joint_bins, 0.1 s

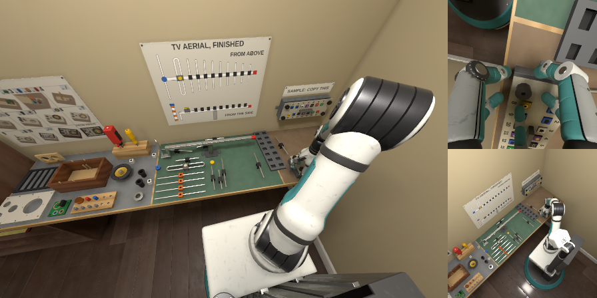R joints 49 20 120 0 41 -5, 351 -340 69, 0 0 -100, 72 -70 0, 64, tips 0 -40 147, 38 -12 147, 24 33 147, -28 30 146, -38 -12 147. Torso joints 665. Base. Camera 16 167 758, 63 -15 -77, -23 -97 0

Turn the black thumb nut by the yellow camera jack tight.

128 127 129 128 128 88 103 128 128 128 128 128 128 128 128 128 128 128 128 128 128 128 128 128 128 128
